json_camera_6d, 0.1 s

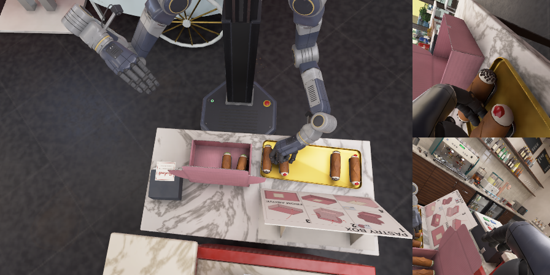R -189 -179 896, 41 55 73, 64 40 -65, 96, tips 15 -12 123, 21 106 124, 4 106 125, -13 107 122, -28 104 102. L 310 92 1181, 6 76 65, 99 3 -12, 43, tips 15 -18 125, 24 -76 126, 6 -75 126, -10 -40 66, -21 -39 60. Base. Camera 1195, -10 -33 -94
{"right": {"position": [-0.189, -0.179, 0.896], "rotation": [0.649, -0.737, 0.189, 0.643, 0.399, -0.654], "gripper": 0.096, "thumb": [0.015, -0.012, 0.123], "index": [0.021, 0.106, 0.124], "middle": [0.004, 0.106, 0.125], "ring": [-0.013, 0.107, 0.122], "little": [-0.028, 0.104, 0.102]}, "left": {"position": [0.310, 0.092, 1.181], "rotation": [0.104, -0.652, 0.751, 0.993, 0.026, -0.115], "gripper": 0.043, "thumb": [0.015, -0.018, 0.125], "index": [0.024, -0.076, 0.126], "middle": [0.006, -0.075, 0.126], "ring": [-0.010, -0.040, 0.066], "little": [-0.021, -0.039, 0.060]}, "base": [0.000, 0.000, 0.000]}

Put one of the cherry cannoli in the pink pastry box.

{"right": {"position": [-0.189, -0.179, 0.896], "rotation": [0.649, -0.736, 0.190, 0.643, 0.399, -0.654], "gripper": 0.096, "thumb": [0.015, -0.012, 0.123], "index": [0.021, 0.106, 0.124], "middle": [0.004, 0.106, 0.125], "ring": [-0.013, 0.107, 0.122], "little": [-0.028, 0.104, 0.102]}, "left": {"position": [0.310, 0.093, 1.181], "rotation": [0.105, -0.651, 0.752, 0.993, 0.026, -0.116], "gripper": 0.040, "thumb": [0.015, -0.020, 0.125], "index": [0.024, -0.073, 0.126], "middle": [0.006, -0.073, 0.126], "ring": [-0.010, -0.040, 0.066], "little": [-0.021, -0.039, 0.060]}, "base": [0.000, 0.000, 0.000]}
